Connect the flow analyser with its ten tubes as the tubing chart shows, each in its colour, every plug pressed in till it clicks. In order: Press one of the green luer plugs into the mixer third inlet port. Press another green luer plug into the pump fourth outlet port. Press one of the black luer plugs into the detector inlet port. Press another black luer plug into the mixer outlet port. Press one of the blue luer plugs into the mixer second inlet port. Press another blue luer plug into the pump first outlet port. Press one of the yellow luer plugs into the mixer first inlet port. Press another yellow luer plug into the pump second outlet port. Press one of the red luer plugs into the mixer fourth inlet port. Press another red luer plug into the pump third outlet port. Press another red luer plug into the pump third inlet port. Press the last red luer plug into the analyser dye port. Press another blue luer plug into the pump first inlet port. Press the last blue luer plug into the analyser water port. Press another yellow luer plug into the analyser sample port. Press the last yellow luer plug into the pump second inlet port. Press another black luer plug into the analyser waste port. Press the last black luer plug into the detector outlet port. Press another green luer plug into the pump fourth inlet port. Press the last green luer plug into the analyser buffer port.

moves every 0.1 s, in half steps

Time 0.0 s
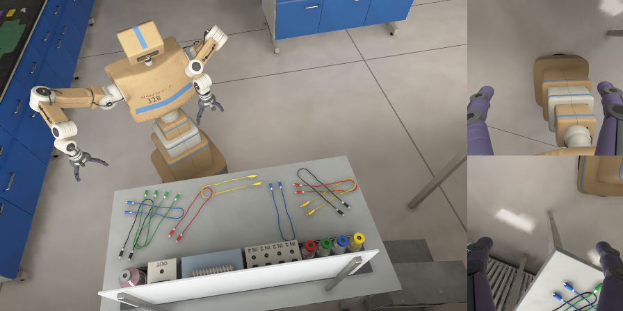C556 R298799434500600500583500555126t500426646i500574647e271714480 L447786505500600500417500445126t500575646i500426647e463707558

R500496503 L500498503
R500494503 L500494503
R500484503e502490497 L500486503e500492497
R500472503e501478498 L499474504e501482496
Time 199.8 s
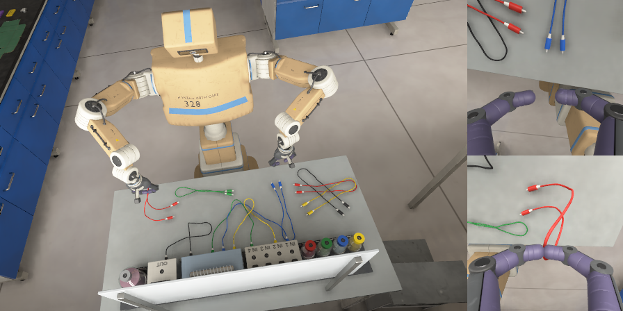C556 R385776390499599515401500488000t500491631i500505632e360683423 L533787428495599512407500464021t500519630i500481631e568690455

R447560496t500505497i500493496e468556492
R443562498e471554495
R443560498i500491494e477550497
R444560496i500493495e476554498
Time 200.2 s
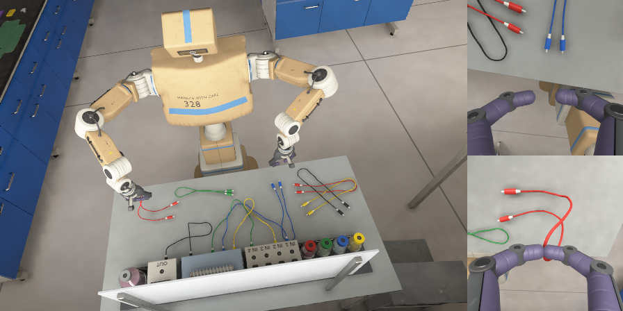C556 R373790388499599515401501487000t500491631i500505632e353694422 L533787428495599513407500464021t500519630i500481631e568690455

R443562498e487554497
R443562498t500506496i500491494e488550498
R444560496i500490494e494552501
R443560495t500507495i500489493e499554502
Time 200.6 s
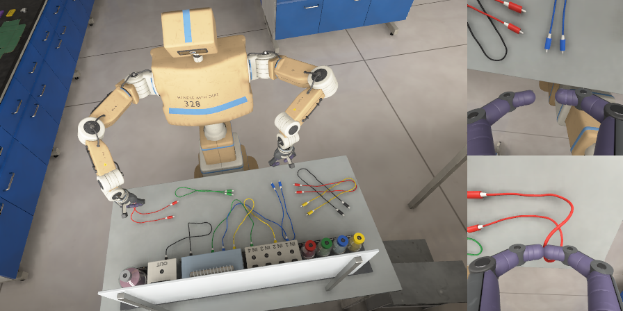C556 R361804387499599515401501487000t500491631i500505632e349706422 L533787428495599513407500464021t500519630i500481631e568690455

R441560497t500508495i500488492
R444560496t500509494i500487491
R445558495i500486491
R450552496
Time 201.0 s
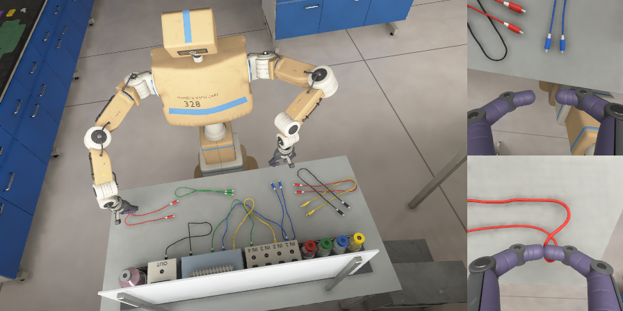C556 R348818385499599515401501487000t500491631i500505632e351717422 L533787428495599512407500464021t500519630i500481631e568690455

R458542498
R476522498
Rt500508495i500488492
Rt500507495i500489493
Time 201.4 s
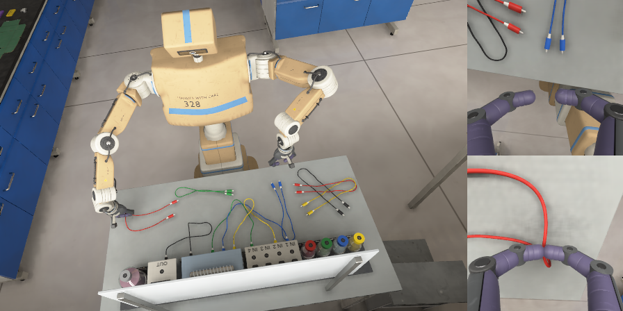C556 R342824384499599515401501487000t500491631i500505632e353724422 L533787428495599513407500464021t500519630i500481631e568690455

R502496504t500505497i500493495
hold
hold
R502496504
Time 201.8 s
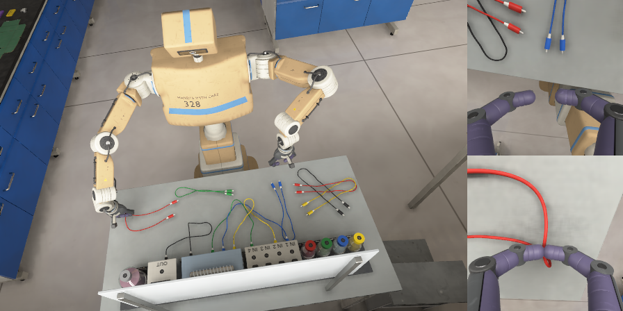C556 R342824384499599514401501487000t500491631i500505632e353723422 L533787428495599513407500464021t500519630i500481631e568690455

R503496505
hold
hold
hold
Rt500503497i500495496
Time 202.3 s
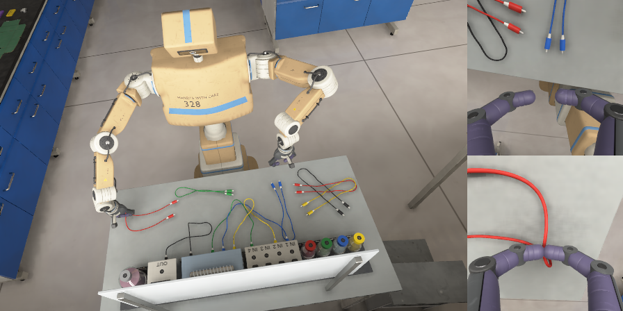C556 R342824384499599514401500487000t500491631i500505632e353723422 L533787428495599513407500464021t500519630i500481631e568690455

Rt500496499i500504498
Rt500488501i500514499
Rt500486500i500517499
Rt500489500i500517500
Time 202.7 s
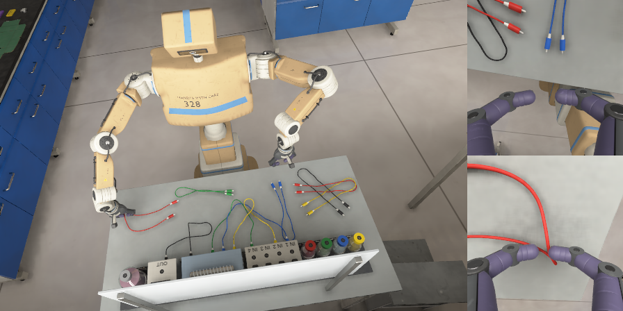C556 R342824384499599514401500487016t500482631i500515630e353723422 L533787428495599513407500464021t500519630i500481631e568690455

Ri500513500
Ri500505501
Ri500500501
hold
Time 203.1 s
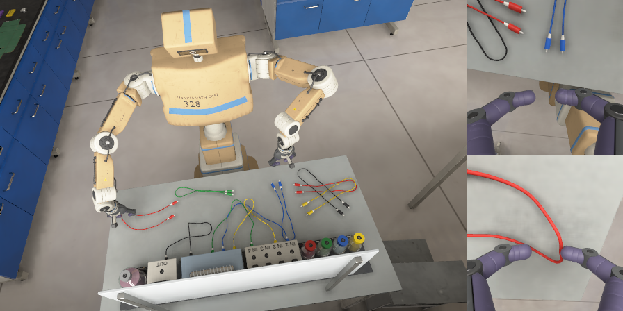C556 R342824384499599514401500487032t500476630i500525631e353723422 L533787428495599513407500464021t500519630i500481631e568690455

Ri500498500
hold
hold
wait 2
R506492505
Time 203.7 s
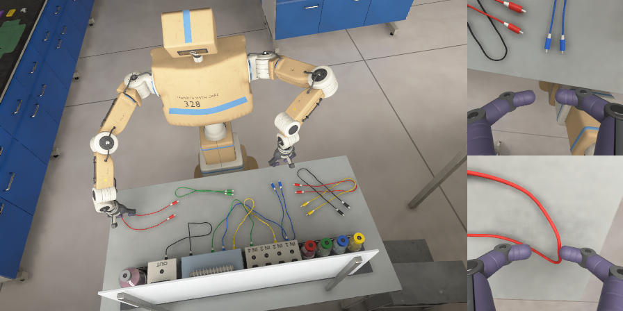C556 R342824384499599514401500487031t500476630i500524631e353723422 L533787428495599513407500464021t500519630i500481631e568690455

R513488506
R518484507
R515480507
R512470504
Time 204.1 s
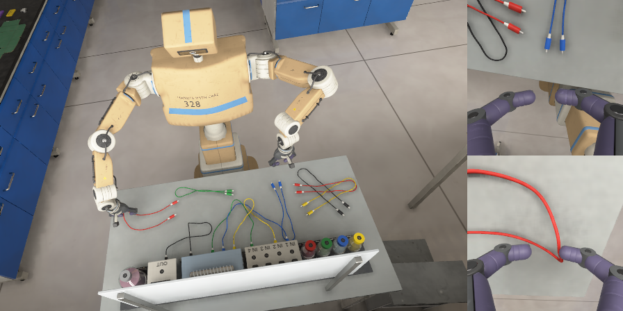C556 R345821385498599514401500487031t500476630i500524631e351720422 L533787428495599513407500464021t500519630i500481631e568690455

R508460506
R506442505
R506422505
R506416505
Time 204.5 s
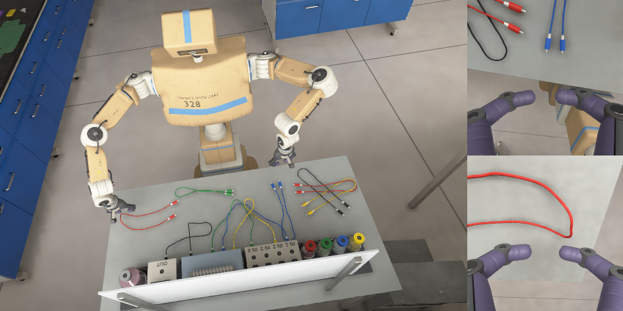C556 R347810385499599513401500487030t500476630i500524631e347711423 L533787428495599513407500464021t500519630i500481631e568690455

R505424507
R503448505
R502474504
hold
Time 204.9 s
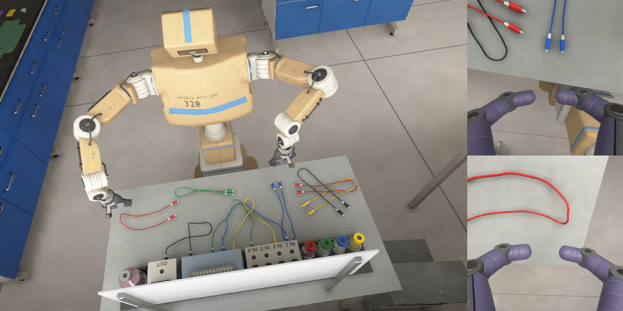C556 R347798385499599514401500487030t500476630i500524631e345703425 L533787428495599513407500464021t500519630i500481631e568690455

hold
R526500503500508500500t500504500i500495500
R554504502499520502500t500502499i500496498
R581506501497540500500t500503500i500496500
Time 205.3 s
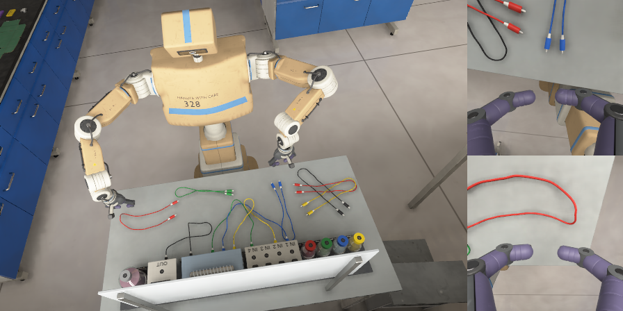C556 R353799385499599514400500494025t500479630i500521631e346704424 L533787428495599513407500464021t500519630i500481631e568690455

R598508499497556500500t500501499i500496498
R604510501497566500500t500501501i500499501
R601508501498570499500t500501499i500496499
R601508499500572497500t500499500i500501501
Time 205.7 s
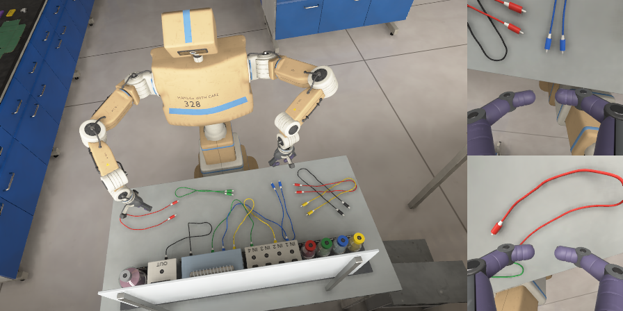C556 R375802384505599511408500540021t500480630i500518630e351708421 L533787428495599513407500464021t500519630i500481631e568690455

R602514500501572498500t500501500
R601528501501566498500t500500501
R591542501501556498500
R561552500500534497500
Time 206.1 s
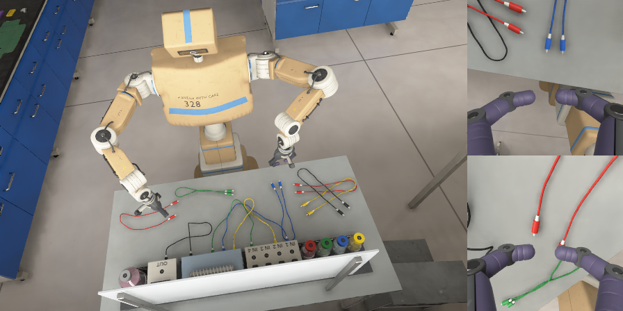C556 R396808384510599509438499578022t500480630i500519630e361716418 L533787428495599513407500464021t500519630i500481631e568690455

R530554501500514497500
R509532502
R500508503
hold
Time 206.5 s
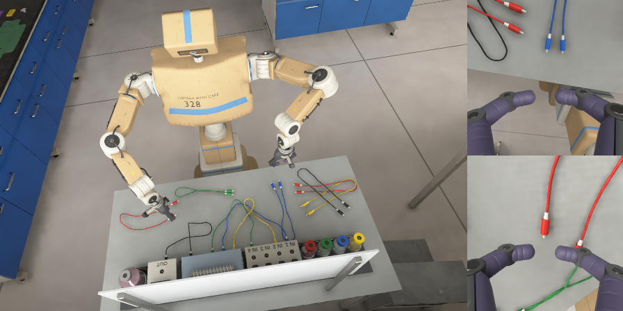C556 R401816384512599508443500582022t500480630i500519630e365721418 L533787428495599513407500464021t500519630i500481631e568690455

hold
hold
hold
R499496502
R497496500
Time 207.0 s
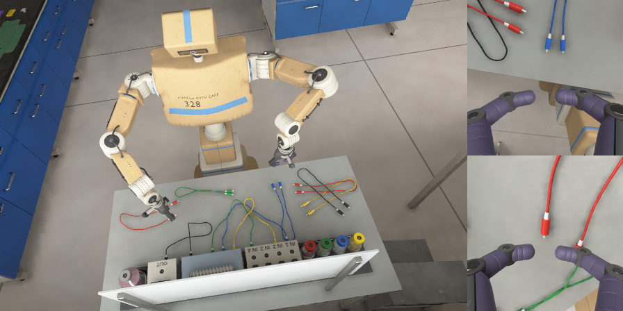C556 R400816383512599508443500582022t500480630i500519630e365721418 L533787428495599513407500464021t500519630i500481631e568690455

hold
hold
hold
R494522501500506500500
R490546500500510500500
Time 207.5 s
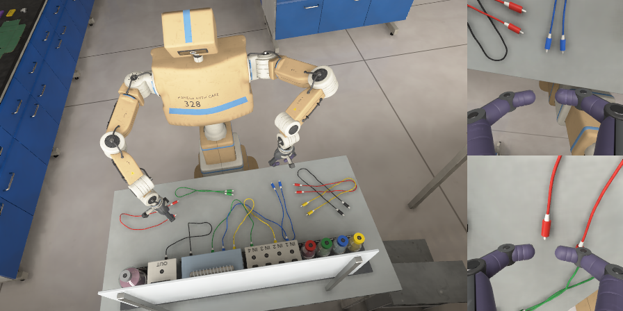C556 R400818383512599508444500583022t500480630i500519630e365722418 L533787428495599513407500464021t500519630i500481631e568690455

R490548500500508500500
R493536499
R496530502497502500500
R498528503
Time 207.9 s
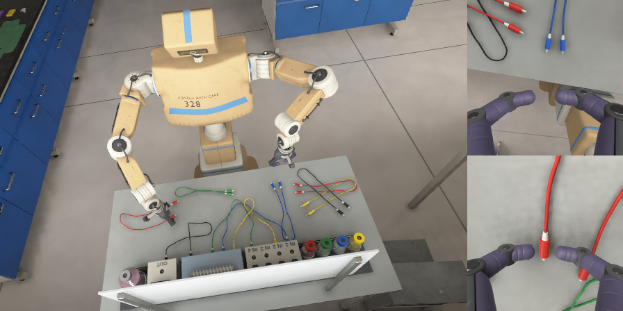C556 R399827383512599508447500585022t500480630i500519630e369728419 L533787428495599513407500464021t500519630i500481631e568690455

R499516502
hold
hold
R499496504
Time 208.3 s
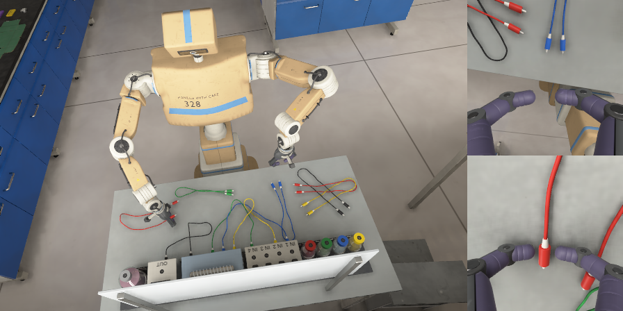C556 R399830382512599507448500585022t500480630i500519630e370730419 L533787428495599513407500464021t500519630i500481631e568690455

hold
hold
Rt500506500i500495500
hold
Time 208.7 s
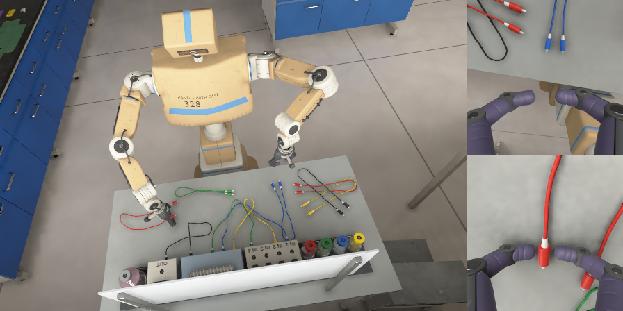C556 R399830382512599507448500585018t500483630i500517631e369730419 L533787428495599513407500464021t500519630i500481631e568690455

Ri500495500
Rt500503500i500495500
Rt500502500i500495500
Rt500498499i500499499
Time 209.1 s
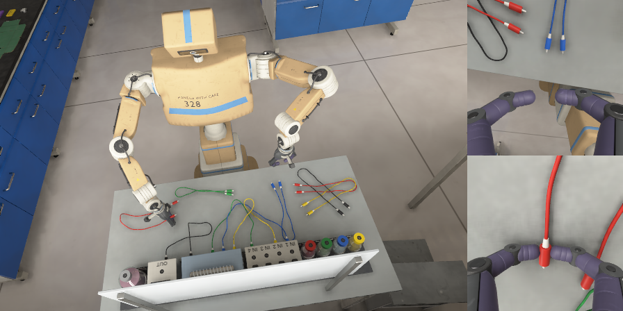C556 R398830382512599507448500585010t500486631i500513631e369730419 L533787428495599513407500464021t500519630i500481631e568690455

Rt500506495i500488493
Rt500514490i500478484
Rt500519486i500473478
Rt500518488i500474480
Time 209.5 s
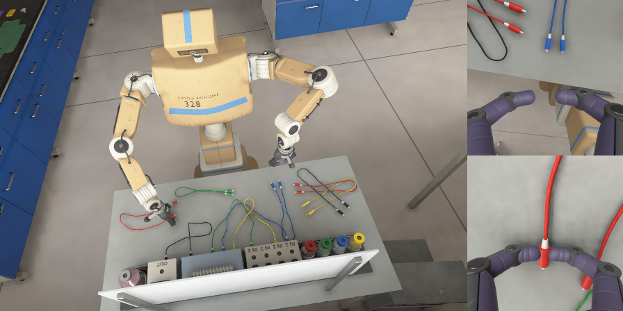C556 R399830382512599507448500585006t500488628i500511629e369730419 L533787428495599513407500464021t500519630i500481631e568690455

Rt500519488i500473479
hold
Rt500518488i500472479
R499492504
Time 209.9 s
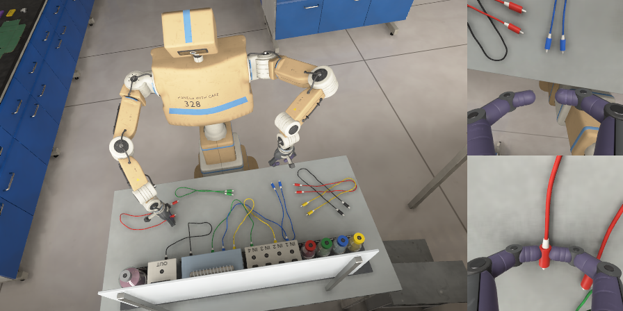C556 R399830383512599507448500585006t500489628i500511629e369730419 L533787428495599513407500464021t500519630i500481631e568690455

R499470504
R499444504500504500500
R495432509502526504500
R491428511502552507500
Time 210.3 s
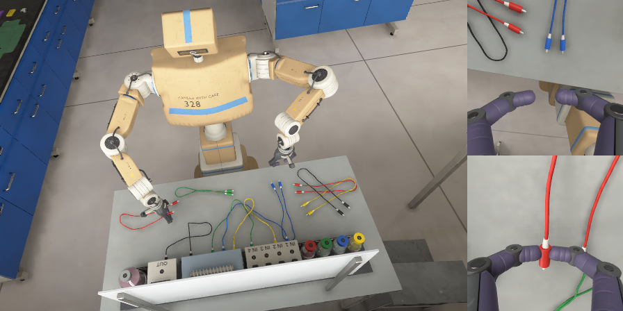C556 R398818383511599505460500592006t500489628i500511629e364724419 L533787428495599513407500464021t500519630i500481631e568690455

R488436516502568507500
R485450522502570507500e465476508
R481460523502572507500e472474506
R479466527501574506500e470482509
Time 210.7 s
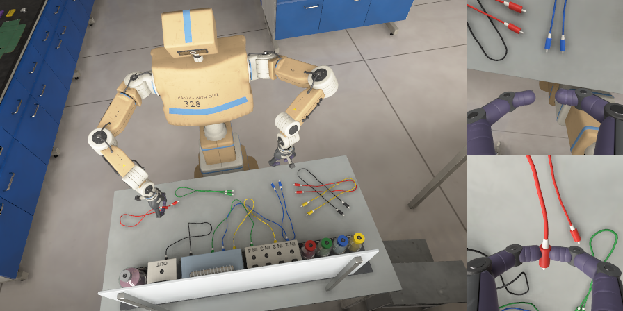C556 R394808387507600500512499599006t500489628i500511629e354719420 L533787428495599513407500464021t500519630i500481631e568690455

R479472527499574504500e471484510
R476478530500574503500e470484512
R475482531499576502500e474484510
R475488531499574502500e474492513
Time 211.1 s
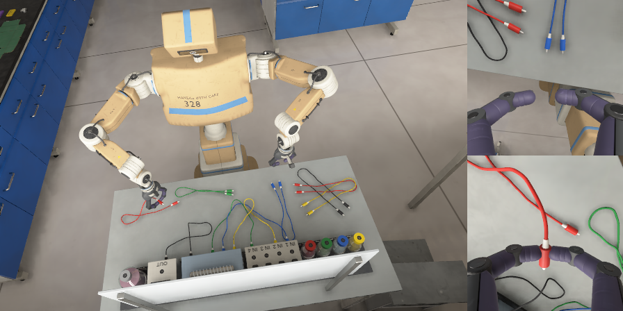C556 R389804392504600495562501578006t500489628i500511629e347715424 L533787428495599513407500464021t500519630i500481631e568690455

R475490531497574500500e478490511
R474492533497574500500e477488513
R473494534496574499500e475496516
R470496535496574499500e473496517
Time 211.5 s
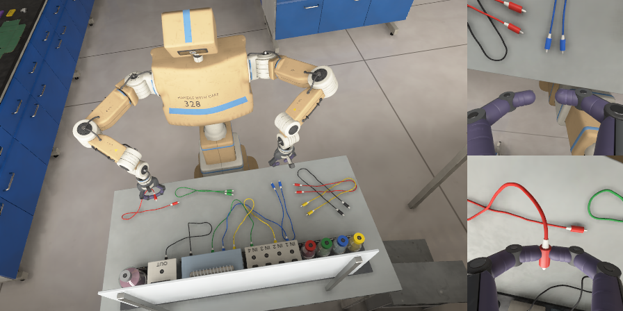C556 R383803399500600491594503533006t500489628i500511629e340713427 L533787428495599513407500464021t500519630i500481631e568690455

R467496538494572498500e476490517
R466496542494570498500e471490520
R469496539495558496500
R473496534497544498500t500517488i500472477
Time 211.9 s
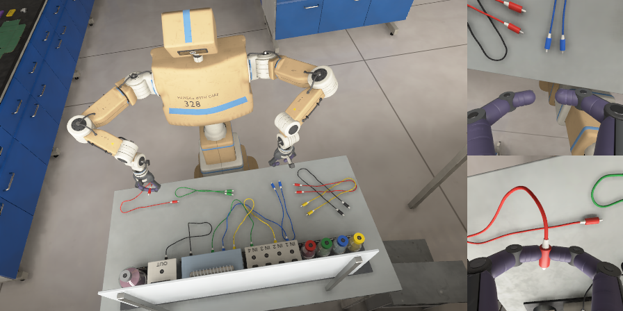C556 R376803407497599487599501487006t500489628i500511629e333712432 L533787428495599513407500464021t500519630i500481631e568690455

R483496522498524499500
hold
hold
hold
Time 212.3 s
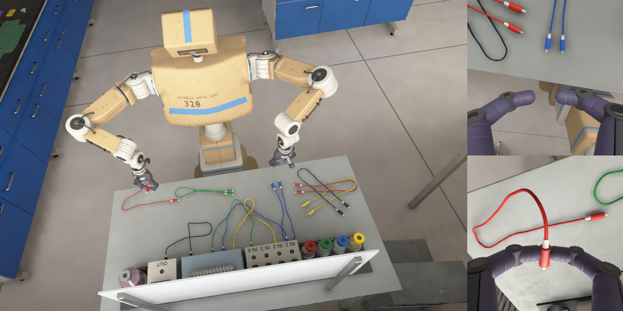C556 R375803408497599486598500480006t500489628i500511629e331712434 L533787428495599513407500464021t500519630i500481631e568690455

hold
hold
R503498502
hold
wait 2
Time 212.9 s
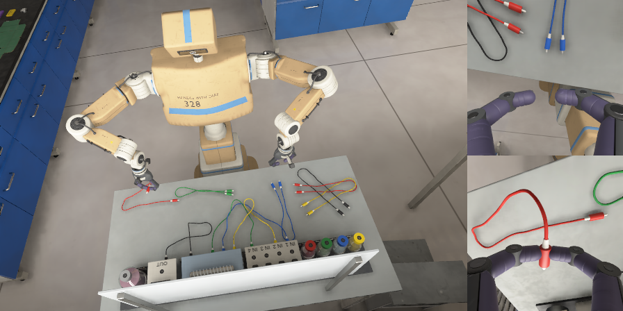C556 R375803408497599487598500480006t500489628i500511629e332712434 L533787428495599513407500464021t500519630i500481631e568690455

B502501504
B509506516
B518513531
B525519545
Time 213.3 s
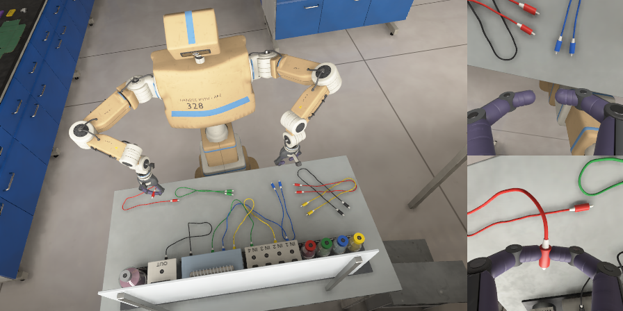C556 R385803399498599486599500487006t500489628i500511629e339712424 L542787429494599512409500458021t500519630i500481631e574690457

B531524556
B535527563
B535527562
B533525558
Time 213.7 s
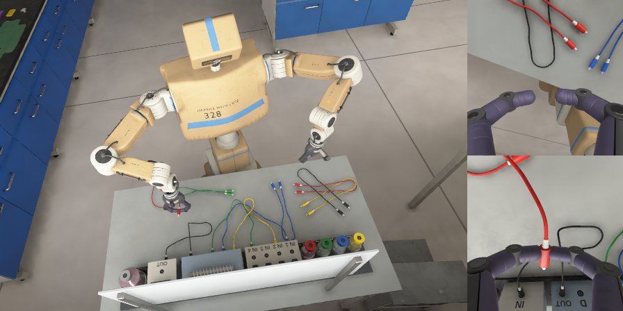C556 R420803376500599486600501505006t500489628i500511629e367712394 L568787434492599511418500442021t500519630i500481631e593690467

B528521550
B520515536
B511508519
hold
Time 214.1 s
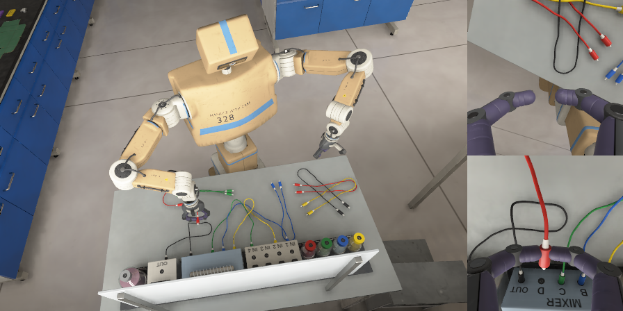C556 R438803368501599486599501514006t500489628i500511629e387712378 L580787439491599510424499435021t500519630i500481631e604690476

Rt500517489
hold
hold
hold
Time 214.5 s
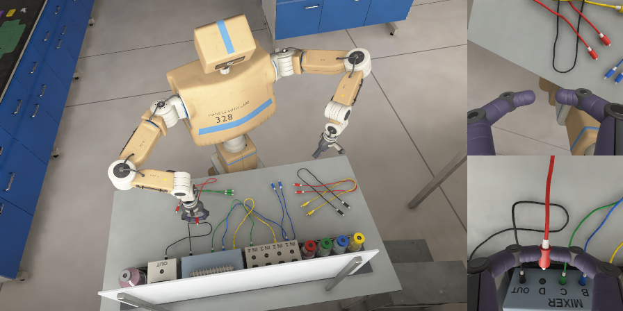C556 R437803368501599486599500514006t500489628i500511629e388712377 L579787439491599510424500435021t500519630i500481631e604690476

hold
hold
hold
hold
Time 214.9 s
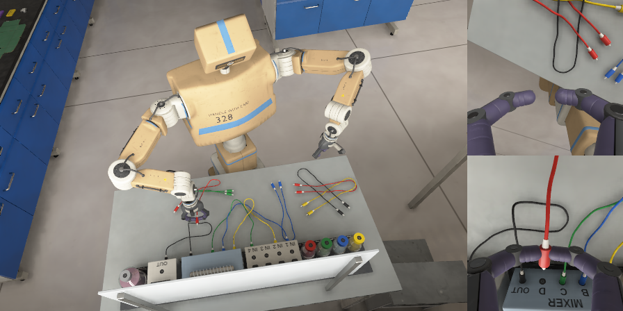C556 R437803368501599486599500514006t500489628i500511629e388712378 L579787439491599510424500435021t500519630i500481631e604690476

hold
R500500500
R502508484
R505520465
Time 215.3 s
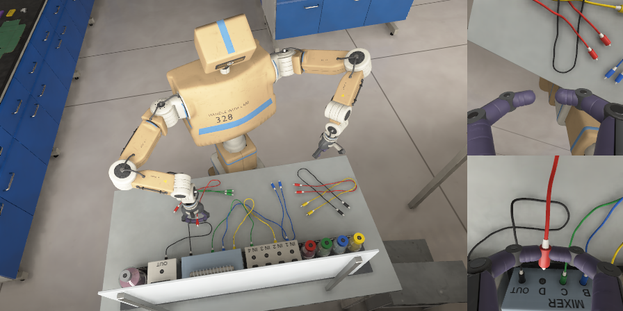C556 R437804365501599486599501514006t500489628i500511629e388713377 L579787439491599510424500435021t500519630i500481631e604690476

R506534444
R509544428
R510546421
R510542423i500471476
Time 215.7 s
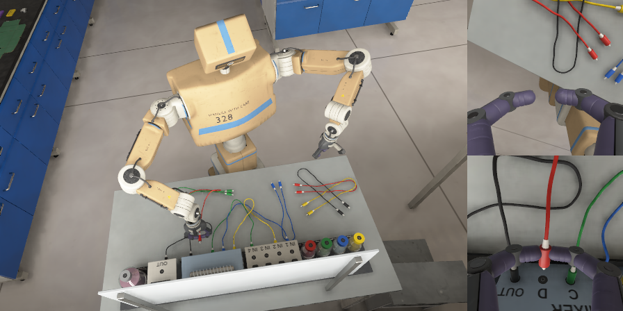C556 R439815349501599487599501514006t500489628i500511629e394718376 L579787439491599510424500435021t500519630i500481631e604690476

R507534439
R504524460
R501510480
hold
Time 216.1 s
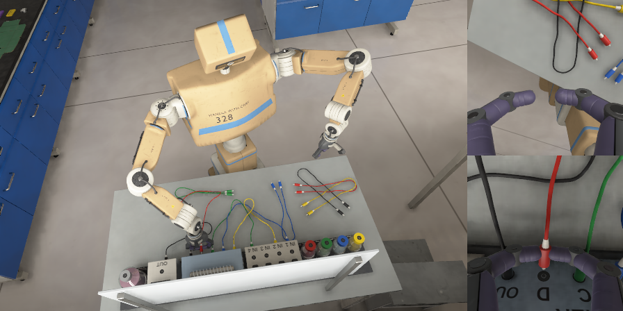C556 R440819341501599487599500514006t500488628i500511629e400721375 L579787439491599510424500435021t500519630i500481631e604690476

R500498500498502499500
hold
R500496503
hold
R500496500
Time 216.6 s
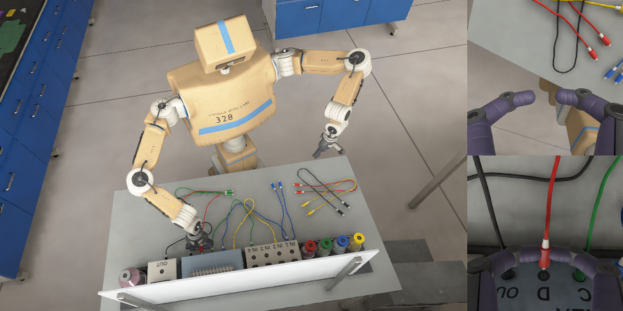C556 R440819341502599486599500513006t500488628i500511629e400721375 L579787439491599510424500435021t500519630i500481631e604690476

R501498493503496500500
R502498484504494501500
R502498484
R502498491
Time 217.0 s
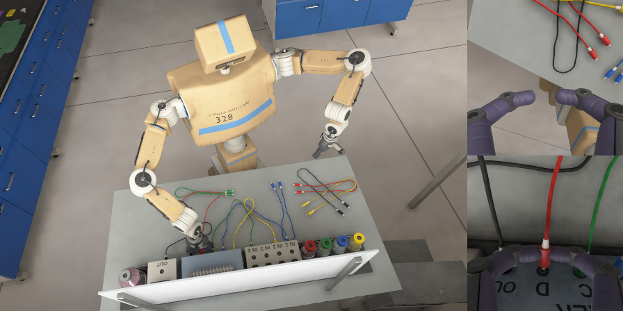C556 R441820338502599489599500516006t500488628i500511629e403721374 L579787439491599510424500435021t500519630i500481631e604690476

R501496493
R501496493
R502496488
R502496484
